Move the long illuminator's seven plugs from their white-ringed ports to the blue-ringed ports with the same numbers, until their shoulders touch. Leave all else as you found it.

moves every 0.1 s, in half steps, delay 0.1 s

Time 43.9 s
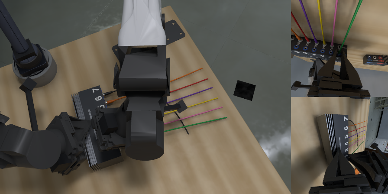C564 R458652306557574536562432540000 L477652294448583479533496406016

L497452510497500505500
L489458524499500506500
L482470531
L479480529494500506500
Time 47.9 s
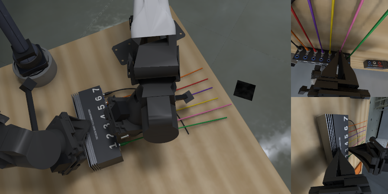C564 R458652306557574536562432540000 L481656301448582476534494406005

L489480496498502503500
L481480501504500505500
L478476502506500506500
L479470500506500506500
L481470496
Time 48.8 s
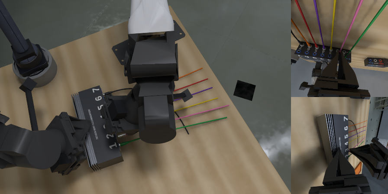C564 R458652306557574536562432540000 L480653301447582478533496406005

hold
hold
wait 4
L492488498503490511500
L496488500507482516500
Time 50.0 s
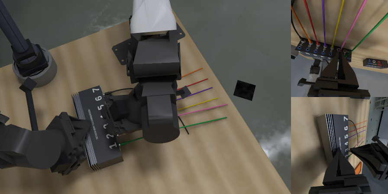C564 R458652306557574536562432540000 L480652302444580477540502408005

L479486488492504509500
L473484478484512507500
L460476473476518510500
L448468471471524516500
L446468470469524515500
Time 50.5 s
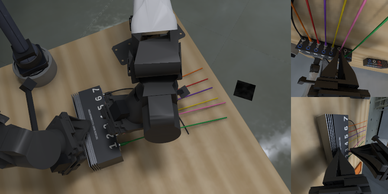C564 R458652306557574536562432540000 L478652302443579478539502408005

L445468471
hold
L447468472475520520500
hold
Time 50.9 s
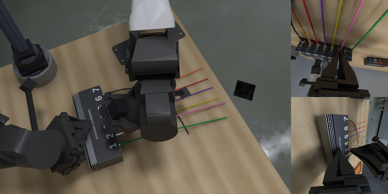C564 R458652306557574536562432540000 L478652302444580477536498407005

hold
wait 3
L464478482487510515500
L484486488493504508500
L501494494496504500500
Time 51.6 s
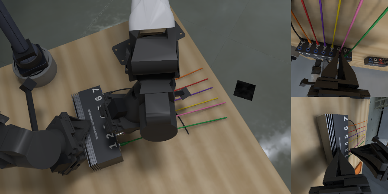C564 R458652306557574536562432540000 L478652302445580477535498406005

L518498496496504495500
L521500496495504493500
L520500497
hold
L514498499
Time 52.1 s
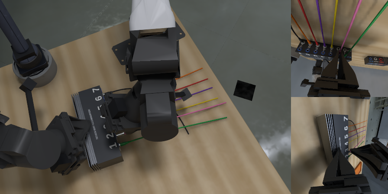C564 R458652306557574536562432540000 L480652301445580477534496406005

hold
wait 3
L507496499502492501500
L503496499505486503500
L503496499507486504500
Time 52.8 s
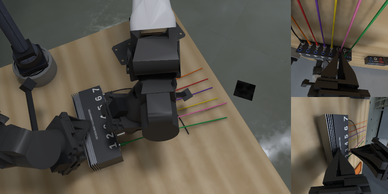C564 R458652306557574536562432540000 L480652302445580477534496406005

L500496500
L491494500503494504500
L480494498500502504500
L469488490493508508500
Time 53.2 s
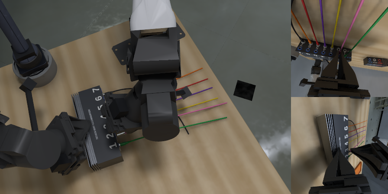C564 R458652306557574536562432540000 L480652302445580477537498407005

L461480480488512514500
L452472475482516520500
L445464471476518526500
L442464472476520526500
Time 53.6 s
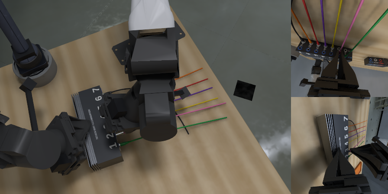C564 R458652306557574536562432540000 L478652302445580477536498407005

L442464472
hold
hold
L444464473478518527500
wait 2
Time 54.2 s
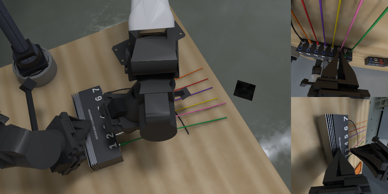C564 R458652306557574536562432540000 L478652302444580477534497406005

L463474479486510517500
L484484488493504508500
L499490493495504504500
L514494496496504500500
L515496497496502500500
L515496497
hold
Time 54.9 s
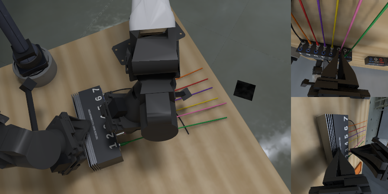C564 R458652306557574536562432540000 L480652302445580477534496406005

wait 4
L492494498498504503500
L483492497497506505500
L480492498
L479492497498506508500
L479490497497506510500
L477488496496506511500
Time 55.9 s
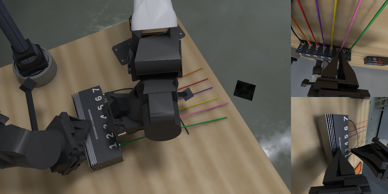C564 R458652306557574536562432540000 L480652302445580477533496406005

L476486489494504510500
L474484481490504510500
L463478477488506514500
L452472475484508521500
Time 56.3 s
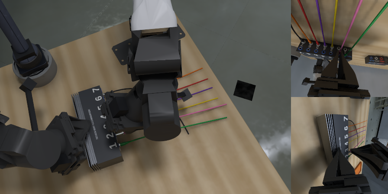C564 R458652306557574536562432540000 L479651302443579477533496406005

L449472476482510520500
L449472476
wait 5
L469482482488508514500
L485490489493504508500
L506496494497502498500
L522502498498500492500
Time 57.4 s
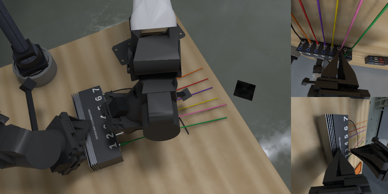C564 R458652306557574536562432540000 L479651302443579477533496406005

L525502500499498490500
hold
L521502500
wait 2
L512500500
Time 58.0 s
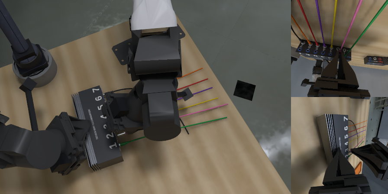C564 R458652306557574536562432540000 L480652302445580476534496406005

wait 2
L505500496494510490500
L499500493491518488500
L497500494489520487500
L494500494492518491500
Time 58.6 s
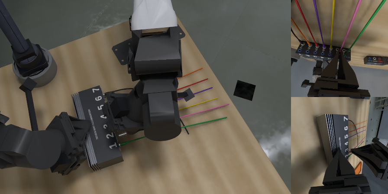C564 R458652306557574536562432540000 L480652301446581477531493405005

L485494494492514498500
L478490494494510506500
L477488487495504509500
L474484481497498510500
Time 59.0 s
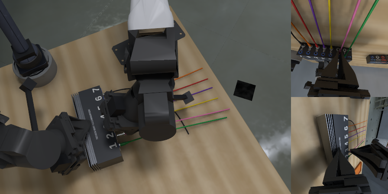C564 R458652306557574536562432540000 L479652301446581478527492404005

L460478473494496515500
L448470466493498521500
L446468465490500522500
hold
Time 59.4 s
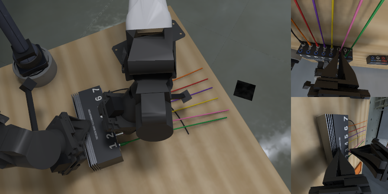C564 R458652306557574536562432540000 L478652301446581478530494405005

L452468466
hold
R341666477474506586500 L450464463485508523500
R339682476469506588500 L423450450478512531500
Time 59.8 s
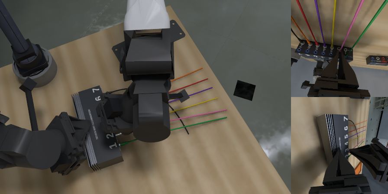C564 R458652306557574536562432540000 L477652301446581478531495405005

R337696475464506592500 L395436434472518542500
R337698472462506591500 L383428430469522547500
L383424430466524548500
L385422431
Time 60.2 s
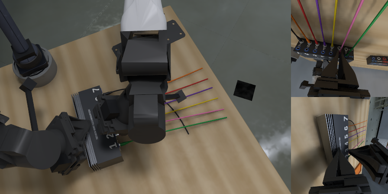C564 R458652306557574536562433540000 L475652300445581478532496405005

L396426437466524545500
L417440451472518537500
R338694470 L443458466481512526500
R339680471469506588500 L469474478488506514500
R341666472474506586500 L494488490495500502500
R341662472 L513498501501496494500
L525506509505494487500
L519502504503494490500
R339664476474506586500 L506496497498498495500
L503494495497498496500
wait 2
L503494495497498496511
hold
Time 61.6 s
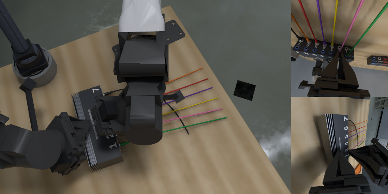C564 R458652306557574536562432540000 L475652301446581478533497406005

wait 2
L502490497
L500480500499498497500
L504468500
L512456500497498496500
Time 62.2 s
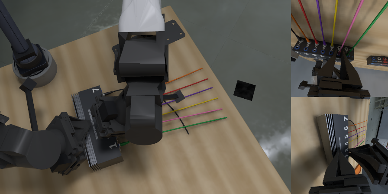C564 R458652306557574536562432540000 L475652301446582478533497406016

L511454504
L505464519497496496500
L497478530
L491490527496496495500
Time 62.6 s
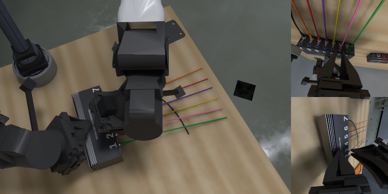C564 R458652306557574536562432540000 L475647302446581477533495406016

L491510525
L489538519
L491554508
L494560499499496497500
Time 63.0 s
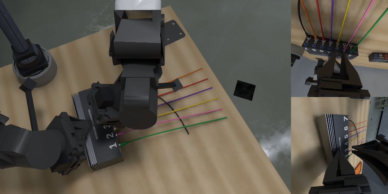C564 R458652306557574536562432540000 L474649305447582477533495406016

L495556497501496498500
L495552497
L496544500504498497500
L497536505
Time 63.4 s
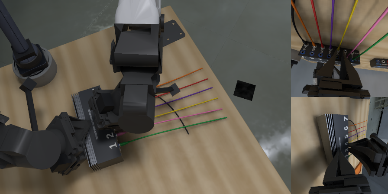C564 R458652306557574536562432540000 L473655306447582477534496406016

L499528506505500496500
L501522507
hold
L501518507
hold
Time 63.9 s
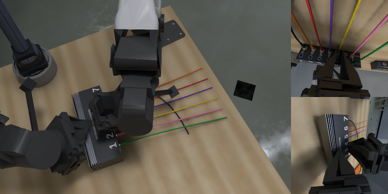C564 R458652306557574536562432540000 L473657306447582478534496406016

hold
L493516508503502502500
L488514509504504505500
hold
L487516511
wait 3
L493506505501502503484
L496500500499502502500
L497498501
